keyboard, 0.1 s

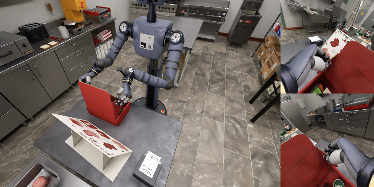R -378 617 653, 3 58 -81, -100 -1 -5, 0, tips 17 40 124, 24 54 126, 4 51 124, -12 48 121, -27 49 109. L -144 617 541, -66 57 -49, -59 0 81, 0, tips 16 -39 124, 20 -53 126, 4 -51 125, -12 -47 121, -27 -48 109. Base. Camera 845, 0 70 71, 100 0 0

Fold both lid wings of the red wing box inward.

R> d6 f4 w7 e2 j1 L> d2 f4 w9 k1 q2
